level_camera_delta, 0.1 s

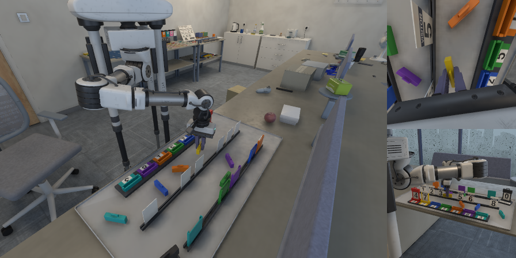R 40 502 601, 0 100 0, -95 0 33, 13. Base. Camera 567, 1 56 83, 100 -2 0

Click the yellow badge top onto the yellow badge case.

R500462537500512500487 B500500500
